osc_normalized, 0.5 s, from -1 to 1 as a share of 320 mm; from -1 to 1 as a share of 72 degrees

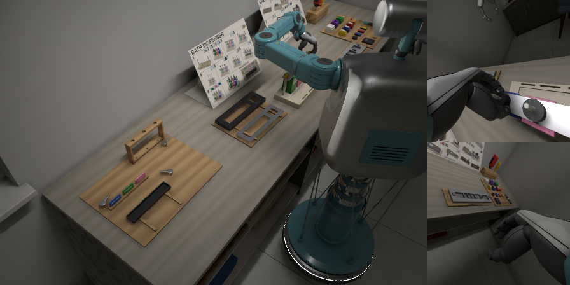R 519 -251 224, 0 0 -100, 100 -1 0, 35, tips 15 22 124, 24 72 125, 7 72 125. L 566 224 158, -1 1 -100, -33 94 1, 33, tips 16 -22 124, 24 -70 125, 5 -70 125. Base. Camera -1045 505 1139, 69 8 -72, 12 -99 1

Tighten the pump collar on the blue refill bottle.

[0.000, 0.000, 0.000, 0.000, 0.000, 0.000, 0.26, 0.000, 0.000, 0.000, 0.000, 0.000, 0.000, 0.000, 0.000, 0.000, -0.003, -0.002, 0.001, -0.003, 0.004, 0.626, 0.28, 0.000, 0.000, 0.000, 0.000, 0.000, 0.000, 0.003, -0.002, 0.000, 0.000, 0.000, 0.000]
